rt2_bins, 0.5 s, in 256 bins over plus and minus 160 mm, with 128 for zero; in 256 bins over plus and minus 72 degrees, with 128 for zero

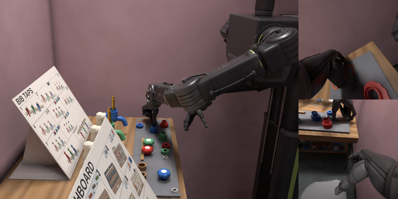R 207 -199 -25, -3 54 -84, 84 -44 -31, 81, tips 13 -10 103, 18 89 104, 3 90 105, -11 90 102, -24 88 86. L 409 -200 6, 0 0 -100, -17 98 0, 23, tips 13 -15 91, 13 -65 91, 5 -36 62, -8 -34 55, -18 -33 50. Camera 573 1100 570, -10 -94 -33, -99 10 3

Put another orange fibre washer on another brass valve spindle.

0 128 128 128 128 128 128 0 128 128 128 128 128 128 128 128 128 128 128 128 128 128 128 128 128 128 128 128 128 204 128 127 128 128 131 129 128 128 128 128 128 128 128 128 128
